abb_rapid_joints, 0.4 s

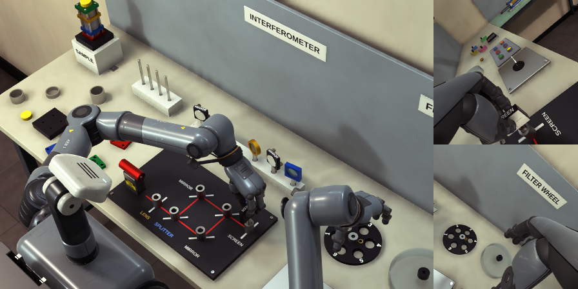R joints 19 88 23 121 88 -96 35, 479 -372 1179, 0 0 -100, 100 0 0, 96, tips 17 -13 122, 29 106 123, 6 107 125, -18 107 121. L joints 70 50 -57 114 99 -61 -19, 487 -47 969, -1 -5 -100, 3 100 -5, 6, tips 17 -35 123, 24 -58 124, 6 -57 124, -14 -43 56. Torso joints 589. Base. Camera -306 -864 2424, 45 52 -73, 70 -71 -8
T_ROB_R: MoveAbsJ [19.3,87.9,22.5,120.8,88.1,-95.9,34.9], vmax, fine, tool0;
T_ROB_R: g_MoveTo 96.0;
T_ROB_R: Set_thumb [16.8,-12.7,121.9];
T_ROB_R: Set_index [29.1,106.0,123.5];
T_ROB_R: Set_middle [5.6,107.0,124.6];
T_ROB_R: Set_ring [-18.0,106.8,121.1];
T_ROB_L: MoveAbsJ [69.5,50.3,-56.8,113.7,99.1,-61.3,-18.6], vmax, fine, tool0;
T_ROB_L: g_MoveTo 6.4;
T_ROB_L: Set_thumb [17.3,-34.6,122.8];
T_ROB_L: Set_index [24.5,-58.0,124.5];
T_ROB_L: Set_middle [5.6,-57.1,124.0];
T_ROB_L: Set_ring [-13.6,-43.1,56.1];
Set_torso [589.1];
Set_base [0.0,0.0,0.0];

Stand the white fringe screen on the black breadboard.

T_ROB_L: MoveAbsJ [69.4,50.3,-56.8,113.7,99.1,-61.3,-18.7], vmax, fine, tool0;
T_ROB_L: g_MoveTo 12.1;
T_ROB_L: Set_thumb [17.1,-32.7,123.0];
T_ROB_L: Set_index [24.5,-60.6,124.6];
T_ROB_L: Set_middle [5.6,-59.7,124.2];
T_ROB_L: Set_ring [-13.5,-43.2,56.0];
